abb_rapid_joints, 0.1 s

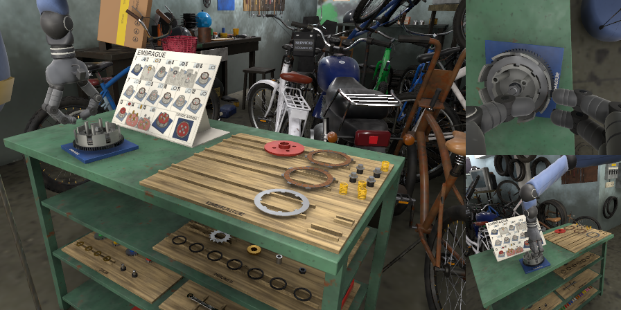R joints 92 0 -113 91 -68 -1 29, 697 180 106, 5 -2 -100, -88 48 -5, 21, tips 0 -23 159, 15 20 160, -15 21 160. Torso joints 797. Base. Camera -171 -511 403, 90 24 -37, 25 -97 0
MoveAbsJ [92.5,0.4,-113.1,90.6,-68.1,-0.7,28.6], vmax, fine, tool0;
g_MoveTo 21.0;
Set_thumb [0.0,-22.8,158.6];
Set_index [15.2,20.5,160.0];
Set_middle [-15.2,20.8,160.3];
Set_torso [797.0];
Set_base [0.0,0.0,0.0];

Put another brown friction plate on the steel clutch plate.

MoveAbsJ [92.6,0.9,-113.1,91.1,-68.1,-0.8,28.6], vmax, fine, tool0;
g_MoveTo 24.4;
Set_thumb [0.0,-26.8,158.6];
Set_index [15.2,24.5,160.0];
Set_middle [-15.2,24.9,160.3];
